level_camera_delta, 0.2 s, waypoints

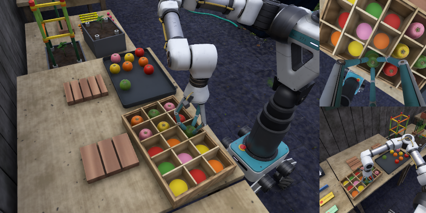R 120 678 557, -3 100 -9, -48 7 87, 31, tips 0 -22 200, 19 11 199, -19 11 199. Base. Camera 736, 0 71 70, 100 -1 0

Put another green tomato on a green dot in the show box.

R501500493t500500500i500500500m500500500 B500500500
